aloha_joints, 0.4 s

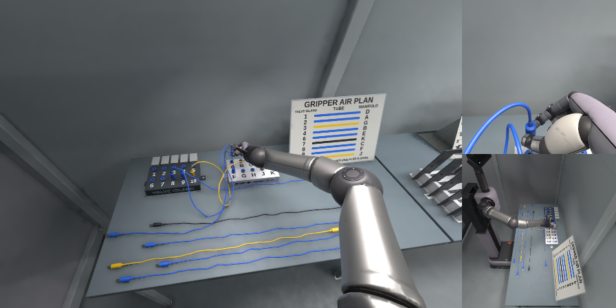R joints 87 32 63 70 36 18 -49, 692 -78 102, 31 64 -71, 90 -43 0, 3, tips 13 29 105, 13 51 105, 6 37 55, -8 35 49. Torso joints 823. Base. Camera 132 -10 677, 69 -7 -72, -11 -99 0
[1.522, 0.563, 1.099, 1.222, 0.629, 0.308, -0.860, 0.03, 0.013, 0.029, 0.105, 0.013, 0.051, 0.105, 0.006, 0.037, 0.055, -0.008, 0.035, 0.049, 0.823, 0.000, 0.000, 0.000]

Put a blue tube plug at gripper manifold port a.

[1.446, 0.562, 1.157, 1.189, 0.546, 0.285, -0.816, 0.00, 0.014, 0.035, 0.103, 0.014, 0.046, 0.104, 0.006, 0.037, 0.055, -0.008, 0.035, 0.049, 0.823, 0.000, 0.000, 0.000]
